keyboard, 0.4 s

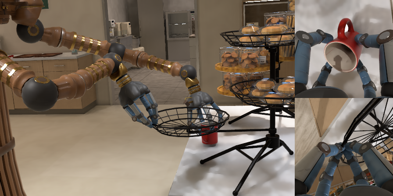R -11 430 1541, 50 85 -17, 80 -53 -28, 0, tips 0 -9 179, 13 4 180, 0 11 179, -13 -3 180. L 259 563 1855, 29 91 -28, -95 24 -20, 74, tips 0 47 178, 47 0 178, -1 -46 178, -49 0 179. Camera 1446, -1 21 98, 100 6 0

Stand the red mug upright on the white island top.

L> d1 f2 s1 x15 thumb 0 -1 -1
